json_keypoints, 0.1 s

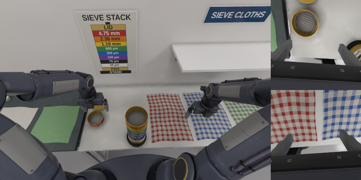R 329 -390 133, 0 0 -100, -8 -100 0, 110. L 417 166 171, 0 0 -100, -9 -100 0, 110. Base. Head -6 50. Camera 49 -9 751, 64 -7 -77, -11 -99 0
{"right": {"points": [328.9, -390.3, 252.7, 334.6, -325.4, 132.8, 323.7, -455.0, 132.7]}, "left": {"points": [416.6, 166.3, 291.3, 410.9, 101.4, 171.4, 422.1, 230.9, 171.3]}, "base": [0.0, 0.0, 0.000], "head": [-0.113, 0.873]}

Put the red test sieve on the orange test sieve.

{"right": {"points": [328.8, -390.4, 252.7, 334.5, -325.5, 132.7, 323.7, -455.1, 132.6]}, "left": {"points": [428.5, 187.7, 251.0, 423.4, 122.9, 131.0, 434.6, 252.4, 131.0]}}
